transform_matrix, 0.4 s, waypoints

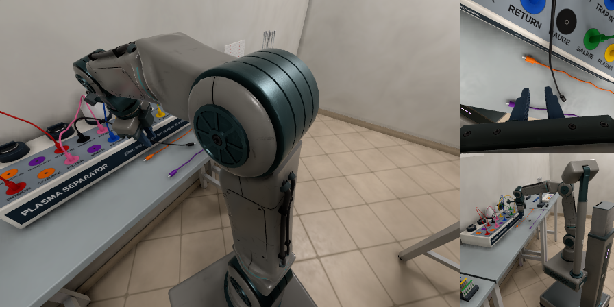R 492 121 112, 24 -15 -96, 77 -57 28, 24. Base. Camera -4 110 452, 64 -35 -69, -49 -87 0
matrix: 0.587 0.774 0.239 0.492 0.810 -0.566 -0.154 0.121 0.017 0.284 -0.959 0.112; gripper: 0.024
base: 0.000 0.000 0.000

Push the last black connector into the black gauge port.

matrix: 0.407 0.903 0.139 0.522 0.849 -0.318 -0.423 0.022 -0.338 0.290 -0.895 0.093
